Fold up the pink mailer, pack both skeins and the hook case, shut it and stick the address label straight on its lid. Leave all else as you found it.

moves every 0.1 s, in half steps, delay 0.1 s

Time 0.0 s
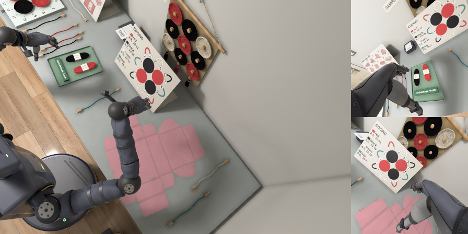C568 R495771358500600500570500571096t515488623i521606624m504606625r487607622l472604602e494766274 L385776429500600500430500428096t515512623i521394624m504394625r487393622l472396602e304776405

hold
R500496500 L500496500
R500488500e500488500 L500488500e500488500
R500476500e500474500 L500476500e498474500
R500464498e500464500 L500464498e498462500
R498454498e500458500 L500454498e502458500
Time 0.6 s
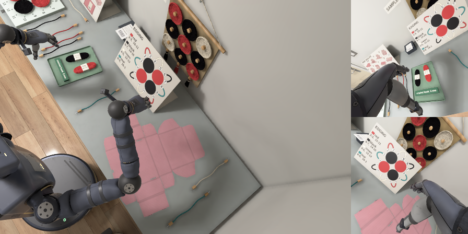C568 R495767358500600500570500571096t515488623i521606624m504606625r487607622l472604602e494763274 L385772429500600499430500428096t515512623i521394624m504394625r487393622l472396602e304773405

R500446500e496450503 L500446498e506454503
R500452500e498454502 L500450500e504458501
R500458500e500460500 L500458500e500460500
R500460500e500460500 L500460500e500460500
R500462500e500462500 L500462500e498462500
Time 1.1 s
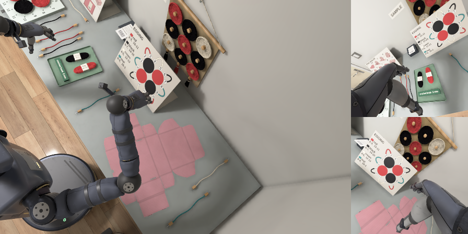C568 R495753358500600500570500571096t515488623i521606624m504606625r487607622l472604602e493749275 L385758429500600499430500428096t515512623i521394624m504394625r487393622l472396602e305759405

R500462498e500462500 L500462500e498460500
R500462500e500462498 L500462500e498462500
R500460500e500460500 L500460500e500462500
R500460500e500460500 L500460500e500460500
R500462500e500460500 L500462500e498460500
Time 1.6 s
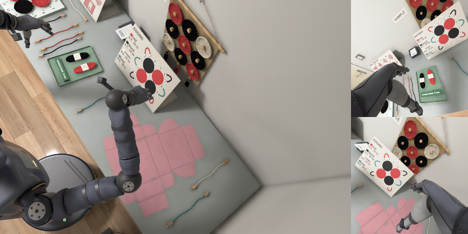C568 R495742358500600500570500571096t515488623i521606624m504606625r487607622l472604602e493738275 L385747429500600499430500428096t515512623i521394624m504394625r487393622l472396602e305748405

R500462498e500462500 L500460498e498460500
R500460498e500462500 L500460498e500462500
R500460500e500462500 L500462500e500462500
R500462500e500460500 L500462500e500462500
R500466500e502464498 L500466500e498462498
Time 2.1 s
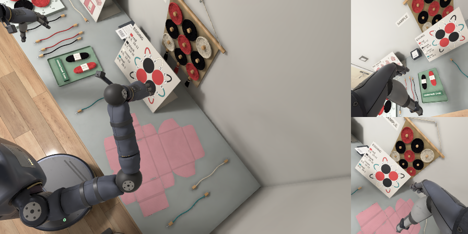C568 R495733358500600500570500571096t515488623i521606624m504606625r487607622l472604602e493729275 L385737429500600500430500428096t515512623i521394624m504394625r487393622l472396602e305739405

R500476500e503472496 L500476500e494468497
R500488500
R500498500
hold
hold
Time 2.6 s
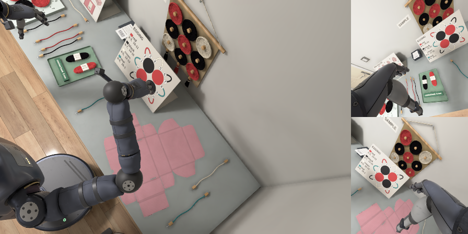C568 R495729358500600500570500571096t515488623i521606624m504606625r487607622l472604602e494723274 L385733429500600500430500428096t515512623i521394624m504394625r487393622l472396602e304733404

hold
hold
B501500492
L500498500 B504500477
R504500497 L504498499 B508500459
B510500445
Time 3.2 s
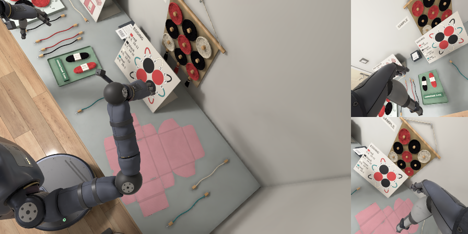C568 R497728355500600500572500569096t515488623i521606624m504606625r487607622l472604602e494723271 L389733429501600499428500430096t515512623i521394624m504394625r487393622l472396602e308733407

B511499438
R503500496 B511499439
B510500448
B507500462
R494498503 B504500480
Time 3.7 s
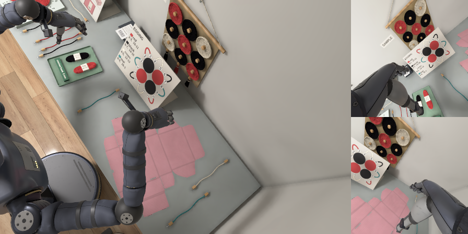C568 R516729328500600500585500552096t515488623i521606624m504606625r487607622l472604602e494723247 L426733423500600499415500447096t515512623i521394624m504394625r487393622l472396602e342733419

hold
R495498505 L494500503
hold
R500500500
hold
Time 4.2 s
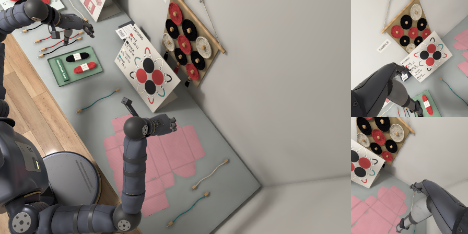C568 R517729324500600500587500549096t515488623i521606624m504606625r487607622l472604602e494723243 L431733422500600499413500450096t515512623i521394624m504394625r487393622l472396602e347733421

hold
hold
hold
hold
R500502502502500502500
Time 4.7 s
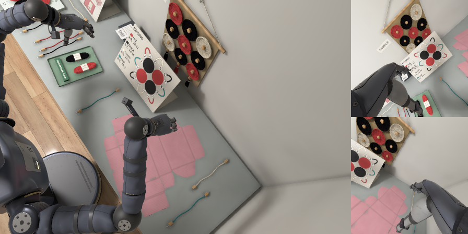C568 R518729324500600500587500549096t515488623i521606624m504606625r487607622l472604602e494723243 L431733422500600499413500450096t515512623i521394624m504394625r487393622l472396602e347733421

R499510506504500503500
R496518515509502507500
R491526523513502510500
R486532530516502516500
R484540534521504521500
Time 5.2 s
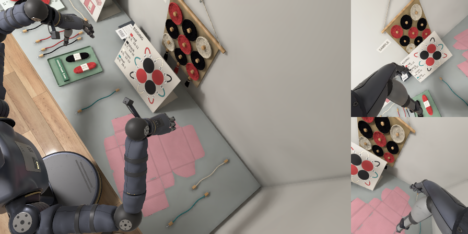C568 R516732328495600506587501549096t515488623i521606624m504606625r487607622l472604602e494727244 L431733422500600499413500450096t515512623i521394624m504394625r487393622l472396602e347733421

R479546539526506525500
R473550542528508531500e505548491
R468552545533510536500e505552489
R462554547534512544500e503562492 Le500500500
R458552546537514550500e499570494
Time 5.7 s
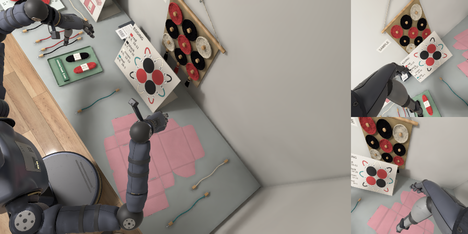C568 R509745340471591531588513545096t515488623i521606624m504606625r487607622l472604602e496739243 L431733422500600499413500450096t515512623i521394624m504394625r487393622l472396602e347733421

R455550544538516557500e496576486
R453544541537520564500
R450540535536522572500
R451532529537524580500
R454524520536528586500e474586473
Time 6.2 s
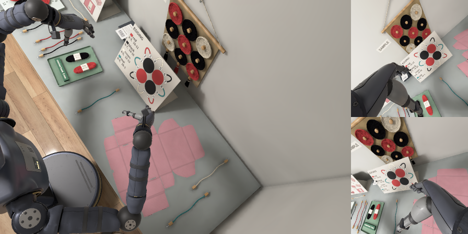C568 R495756353440547564579546540096t515488623i521606624m504606625r487607622l472604602e494759240 L431733422500600499413500450096t515512623i521394624m504394625r487393622l472396602e347733421

R461520511533528593500e469580466
R470516502532528601500e463580467
R481514494530528607500e455584466
R490514485529526611500e449580464
R499516474528524615500
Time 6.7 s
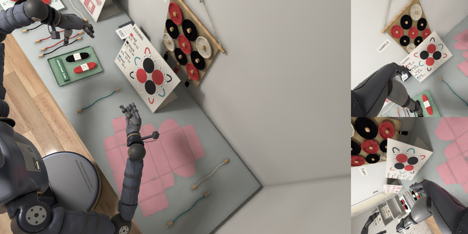C568 R486758356460462583520585548096t515488623i521606624m504606625r487607622l472604602e482786230 L431733422500600499413500450096t515512623i521394624m504394625r487393622l472396602e347733421

R507520465528524619500
R514526456528522621500
R519534447530518621500
R522542439532518619500
R522550435534518617500
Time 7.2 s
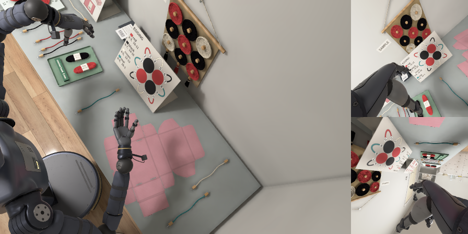C568 R493765344540439569448546572096t515488623i521606624m504606625r487607622l472604602e465802217 L431733422500600499413500450096t515512623i521394624m504394625r487393622l472396602e347733421

R519558431535518614500e421540454
R516564425537518608500e419534456
R514566423540520602500e423524456
R508568422541522595500e426516457
R502568421542522589500e430508459
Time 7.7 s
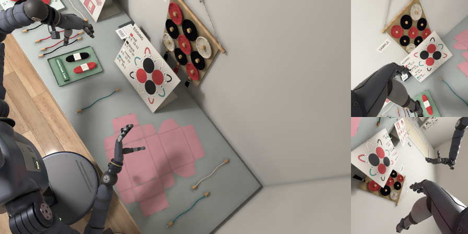C568 R499782325588486546453469582096t515488623i521606624m504606625r487607622l472604602e448809207 L431733422500600499413500450096t515512623i521394624m504394625r487393622l472396602e347733421

R496566424541524581500e434502460
R492562426538526574500e439498464
R488558429535528568500e443496467
R485554431534528560500e450494470
R484548438531526550500e454492472
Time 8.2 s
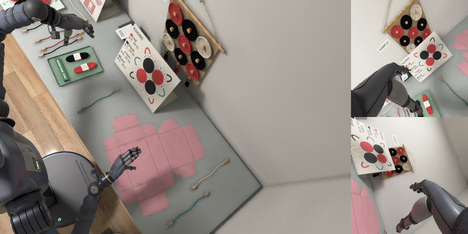C568 R497803301584545530519424561096t515488623i521606624m504606625r487607622l472604602e428808194 L431733422500600499413500450096t515512623i521394624m504394625r487393622l472396602e347733421

R482540444528526543500e461490477
R483534450523524537500e467490480
R484530458520520530500e472490484
R485524466515518524500e476492487
R488516473511514519500e483494492
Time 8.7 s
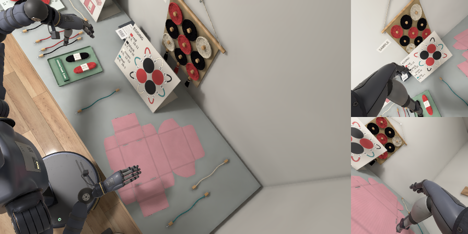C568 R492814288570565527555425536096t515488623i521606624m504606625r487607622l472604602e420805189 L431733422500600499413500450096t515512623i521394624m504394625r487393622l472396602e347733421

R493512481508510511500e489496493
R496508488505506505500e494498497
hold
hold
R500498500500500500500
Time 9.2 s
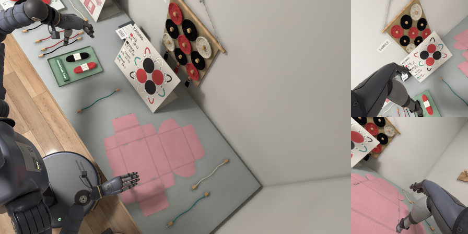C568 R490817283566571526565429526096t515488623i521606624m504606625r487607622l472604602e418804187 L431733422500600499413500450096t515512623i521394624m504394625r487393622l472396602e347733421

hold
hold
L504502499500502500500
L514504496500506502500
L529510492503510504500
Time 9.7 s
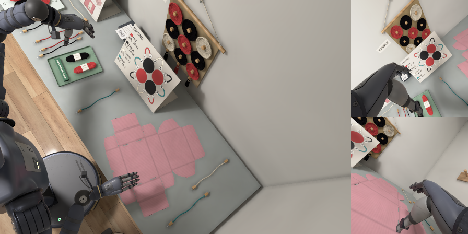C568 R490817283566571526566429526096t515488623i521606624m504606625r487607622l472604602e418804187 L432733422500600499413500451096t515512623i521394624m504394625r487393622l472396602e347733421

L545518490503516506500
L562526484505524505500e557510504
L575534476505530507500
L587544470505534509500
L598554461505538507500e588526494
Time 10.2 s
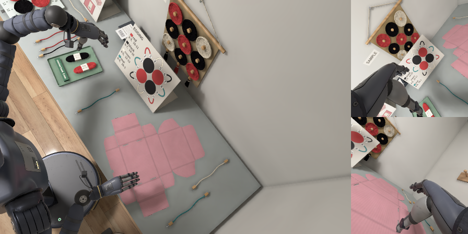C568 R490817284566571526565429526096t515488623i521606624m504606625r487607622l472604602e417804187 L447740417494600504405495471096t515512623i521394624m504394625r487393622l472396602e360735422

L606566448503544508500e599534487
L610578435503548508500e600542481
R500500500 L609588423503548508500e601550470
L607596409501550506500e603560458
L601606396499550504500e598568449
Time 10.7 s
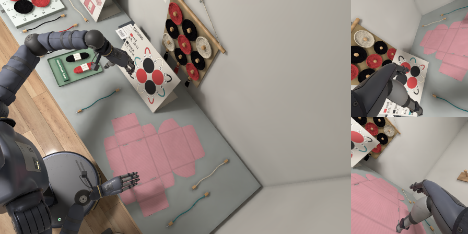C568 R490817284566571526566429526096t515488623i521606624m504606625r487607622l472604602e418805187 L476761400489599510402488513096t515512623i521394624m504394625r487393622l472396602e386744417

R500500500 L592610385496550503500e589572440
L580612376496550501500e582576431
L569606370494548499500e573572424
L557602365492544497500e562570419
L543596365492540497500e550566419
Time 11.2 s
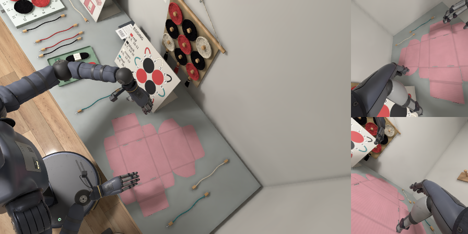C568 R490817284566571526566429526096t515488623i521606624m504606625r487607622l472604602e417804187 L500793363492599509421488560096t515512623i521394624m504394625r487393622l472396602e414767394

L531586371491538495500e540560420
L522574378491534495500e530554423
L513560389493528495500e523544430
L507548404493522495500e516536441
L504536425494518497500e510526452
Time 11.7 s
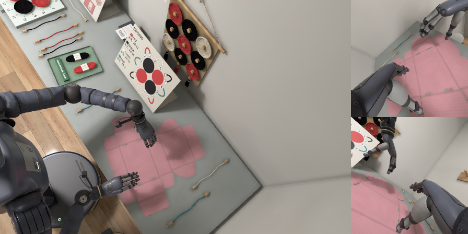C568 R490817283566571526566429526096t515488623i521606624m504606625r487607622l472604602e417804187 L506811334497600505440495580096t515512623i521394624m504394625r487393622l472396602e422778377

L501526445496514497500e507518465
L499516466498508498500e503512477
L498508486
hold
hold
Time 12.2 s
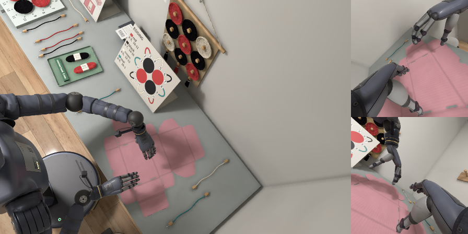C568 R490817283566571526566429526096t515488623i521606624m504606625r487607622l472604602e417804187 L506817323499600502447498585096t515512623i521394624m504394625r487393622l472396602e424783369

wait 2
Rm500497500
Ri498500500m500480498r500487501l500497502
Ri496500500m500453483r500460494l502476507
Ri495500500m502444459r502439468l506444494
Rm502461454r503449451l507439465
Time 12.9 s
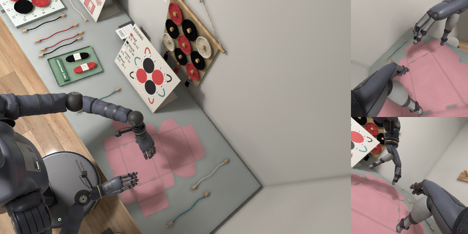C568 R490817284566571526565429526091t515488623i519606624m504583622r487590622l472598606e417804187 L506817323499600502447498585096t515512623i521394624m504394625r487393622l472396602e424783369

Ri498500500m502484467r502476453l504462454
Rr501495474l501490464
Rl500501488
Rt500501500i500498500m500500499l501501495 Lt500499500i500501500m500502500r500502500l500501501
R480520517494500515500t500510501i500490501r500500499 L501514496t500490501i500510501m500510500r500510500l500507504e500500500
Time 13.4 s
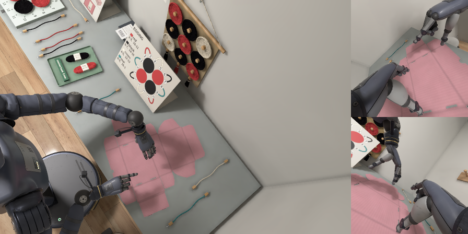C568 R490817283566571526565429526072t515488623i516605624m506543575r490540567l478538562e417804187 L506817323499600502447498585096t515512623i521394624m504394625r487393622l472396602e424783369

R455546540486502534500t500513501i500488501 L505534489498500498500t500489501i500513501m500512500r500512500l500508504e500500500
R441560556482502545500t500514499i499485494 L506546487t500485501i500514501m500512500r500512500l500508504e500498500
R436566561480500549500t500512494i500486488 L506548487t500487500i500512500m500512500r500512500l501509504e504498497
R435568559480498549500t500513486i501486483 L506548485t500493501i500503500m500502500r500507500e505498493
R437566557480498547500t500511484i501490488 L506548485t500499500m500501500r500501500l500506502e505498491
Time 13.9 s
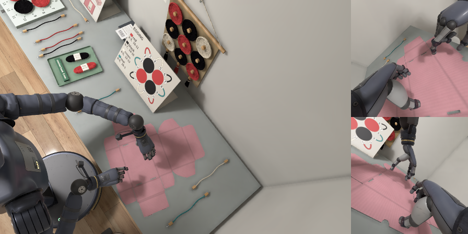C568 R478830294542590516583455532044t515505622i515585619m506543574r490540566l479539560e417814201 L507825320499600501447499585071t515496625i521411626m504409625r488409622l472406607e424782368

R457550542486498534500t501510488i500497494 L503546490t500497500i500501500m500501500r500503500l500504501e503498494
R487530520t500505494i500497499 L501544496t501478498i500512500m500508500e501500496
R501514504t500503498 L500540500t500501500i500500499m500501500r500501500e502500498
Rt500503499m500500499l500500499 L500532498t500503500i500500499m500503500r500501500e502500498
Rt501500500m500501500 L500526498t499509500i500497500r500501500e501500496
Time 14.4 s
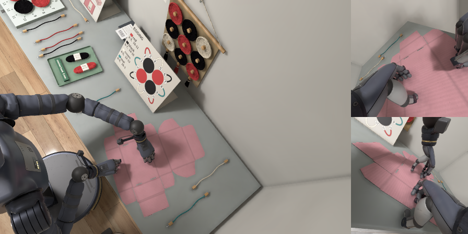C568 R468841302519598507591480537026t516518606i516575607m506543574r490540566l479539560e417820214 L508838318499600501447499585050t516481624i521419626m504415625r488414622l473413610e425782367

Rt501500500m500501500 L498526502e501502496
Rm500500501 L497534504e501504496
L497542504t500501500e499506494
Rm500499500 L497546504e499510492
Li500497501m500498501
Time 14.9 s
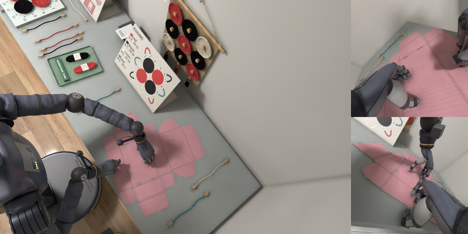C568 R468841302519598508591479537025t517519606i516574608m506544575r490540566l479539559e417820213 L509839317501600500447501585060t515492624i521418625m504417625r488415622l473413610e426780366

Lm500497501
R508502501 Lt500498501i500496501
Li500495501m500496501
Lt500497501i501494501
Lm500496501
Li501493500
Lm500496500
Lt500497500i501493500
L497546506
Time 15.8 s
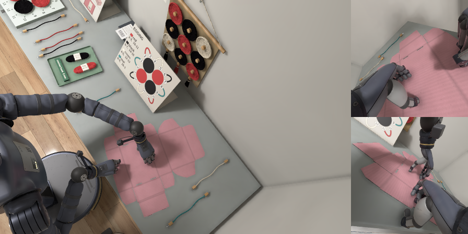C568 R468841302519598508591479537025t517519606i516574608m506543574r490540566l479539559e417820213 L509839318501600500447500585060t515491625i521418625m504416625r488415622l473413610e426780366

Li500492500
hold
Li500492500m499498501
Lt499498500
Lm499499501
hold
R510506501 Li500491500
R512506502 Lt499497501
Lm500500501
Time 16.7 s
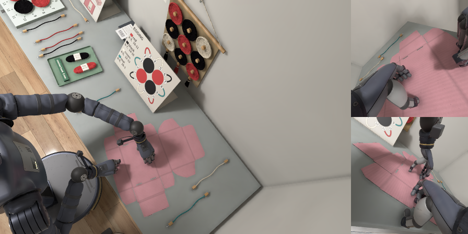C568 R468841302519598508591479537025t517519606i516574608m506543574r490540566l479539559e417820213 L509839318501600500447501585061t515491624i521417625m504414625r488415622l473413610e426780366

hold
Li501490500
hold
R508506501
R510512503
R514516502 Lt498497500m500500501e496510497
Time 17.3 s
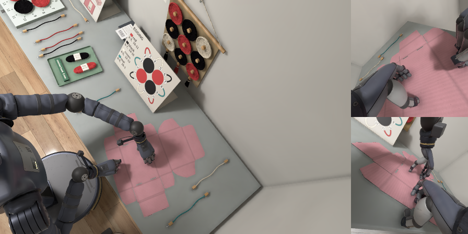C568 R469842302519598508591479537025t517519606i516574608m506543574r490540566l479539559e417820214 L509839318501600500447500585061t515491625i521416625m504415625r488415622l473413610e426780366

R517510504 L495546505i500490500m500501501
R521508505 L490546503e494508503
R527508508 L486546500e493508507
R525506509 L482546498e491512507
R521508505500502500500 Lm501502501e492514501
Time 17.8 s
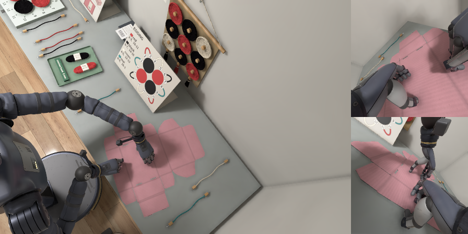C568 R471842304518598508591480537026t516517607i516574608m506543574r490540566l479539559e419820215 L508839317502600500447501585063t512490624i520411626m503414625r488415622l473413610e426778369

Rt501503500 Lt505494500i501501500m501502500
Lt506485499i500510500m502504500
Rt501504499 L492546503t507474497i500516500m502507500
Rt501505499 Lt507471496i500519500m501508500
Lt507475497i501517500m501506500
Rt501506498 Lt506489499i501514500m500501500
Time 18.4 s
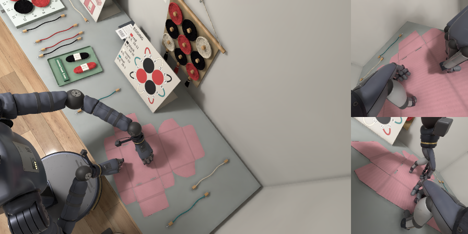C568 R472842304518598507591480536027t517516607i516574608m506543574r490540566l479539559e420820216 L507839317502600501447500585054t510483623i520410625m504419625r488415622l473413610e426777370

R519508506t500507498 Lt502508502i502510500m500497500
R519506506t500507498 Lt500525503i502503501m500492501
R519504506t500507498 Lt500530503i502504501m500491501
Rt500508498 Lt500534503
Lt500535501m500494501
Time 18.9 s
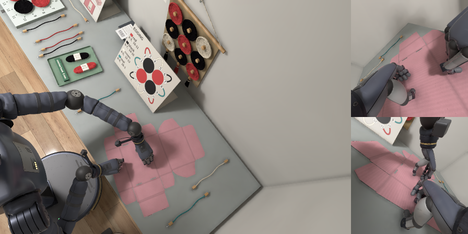C568 R472842304518598507591481536027t517517607i516574608m506543574r490540566l479539559e420820216 L507839316503600498446503584041t515471622i519414625m504417625r488415622l473413610e425778370

Rt500509497 Lt501536500i503503500
Lt502537499m500498501
R507504505500500500500t500510496 L507506505498500500500t502534498i503502501m500499501
Lt502521497i502502501m500501501
Lt499490501i501501500m500503500
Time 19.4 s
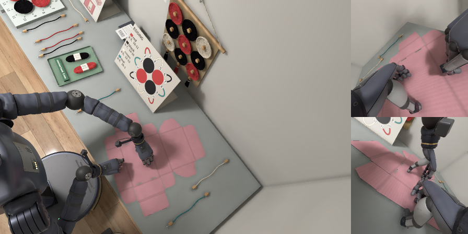C568 R472843304518598507591480536022t518521605i516574608m506543574r490540566l479539559e419820216 L508839316502600499446502584080t516509623i522417625m504411625r488415622l473413610e426778370

Rt500501500 Lt499479503i499498500m500503500
R499500496t500498501 L498506498t499479503
Rt499494503 L498512498502500502500t500485501i499498500m500503500
R504502499t499494503 L491532505505502505500t500487500e506494497
R504502499t499495502 L483550510507502507500t500486500e504496497
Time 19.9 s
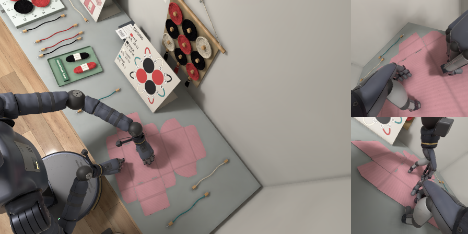C568 R473843304518598507591480536020t517524604i516574608m506543574r490540566l479539559e419820216 L508839316502600499446502584069t515500624i522417626m504415626r488415622l473413610e426778369

R504500499 L483552510507502507500t501486500m500503500
R506500501 Lt501486500i500501500
R506500501500500500500 Lt502487500m502506500
R506498503500500498500 L489552508t502486500i501504500m502507500
R506496503502500498500 Lt503486500m502508501
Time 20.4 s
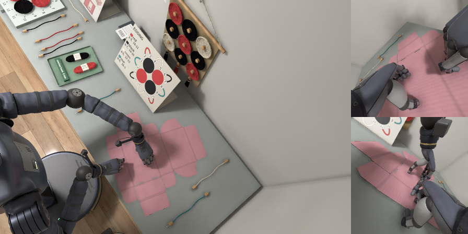C568 R472842304519598508591480536024t517519606i516574608m506543574r490540566l479539559e420820216 L507839316501600500447501585068t513495624i520413625m503412625r488415622l473413610e427775370

R508494503501500496500 Lt503485500i501505501
R510492501501500496500 Li502506501m501508501
R508488503503500496500 Lt504484500i502507501
R510486503503500494500 Lt504483500m501509501
R512486502 Li502508501
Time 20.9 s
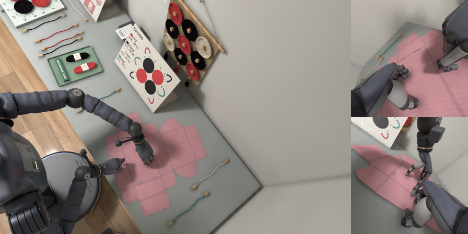C568 R473839304523597509590475536024t517519606i516574608m506543574r490540566l479539559e419820215 L507839317502600500447501585067t514494624i520412625m504413625r488415622l473413610e427775370

R513484504 L491552507t504482500i502509501m501510501
R515482506500500500500 L493552509t504481500
R517484506 L495554511i501509501m501510501
R519484506499500504500 L497554510t503481500
R521488507494500515500 L498554512i501509500
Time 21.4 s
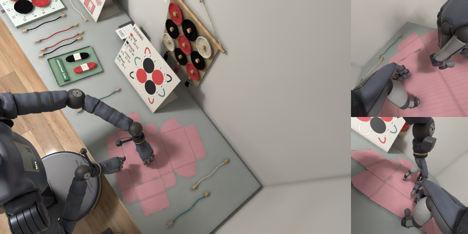C568 R475833305526596510589473536024t517519606i516574608m506543574r490540566l479539559e421821217 L508839316501600500447501585064t516493624i521414626m505415625r488415622l473413610e427775369

R525494509489500526500 L498554514t502482499i500509500m499509500
R528498510488500530500 L498554514
R519498506490500528500
R494500485492500517500e513500504 Lt500483498i499508499m499505500
R476508459498500502500 L496554515i499509499m499503500
